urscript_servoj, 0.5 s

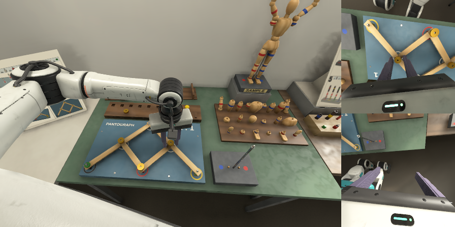R joints 101 84 -70 132 -67 112 -128, 280 -342 300, 0 0 -100, 0 -100 0, 128. L joints 76 31 -92 106 -105 85 -76, 407 98 62, 0 0 -100, -46 89 0, 36. Torso joints 339. Base. Head 16 50. Camera 144 21 564, 62 18 -76, 28 -96 0
servoj([1.7628, 1.4747, -1.2160, 2.3013, -1.1722, 1.9546, -2.2327]) # right
rq_move(0) # right
servoj([1.3194, 0.5357, -1.6026, 1.8520, -1.8251, 1.4814, -1.3294]) # left
rq_move(184) # left
set_torso([0.339])
set_base([0.000, 0.000, 0.0000])
set_head([0.2809, 0.8684])

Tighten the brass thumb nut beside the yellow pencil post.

servoj([1.2405, 0.5324, -1.5109, 1.8533, -1.8771, 1.5506, -0.2454]) # left
